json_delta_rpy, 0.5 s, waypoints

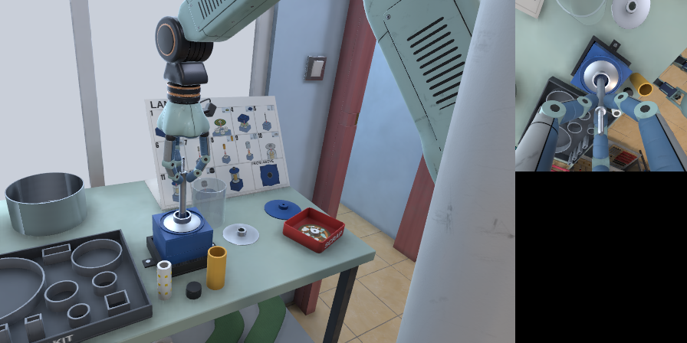R 500 173 200, 0 0 -100, -99 -12 0, 9, tips 0 -12 147, 11 6 147, -11 6 146. Camera -107 358 503, 79 -46 -41, -46 -88 10

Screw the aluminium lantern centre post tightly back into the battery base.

{"arm": {"rotation": {"roll": 0.0, "pitch": 0.0, "yaw": -56.4}, "grip": 0.09, "thumb": {"thumb_x": 0.0, "thumb_y": 22.0, "thumb_z": -13.5}, "index": {"index_x": -24.8, "index_y": -14.9, "index_z": -19.8}, "middle": {"middle_x": 25.5, "middle_y": -13.9, "middle_z": -19.4}}}
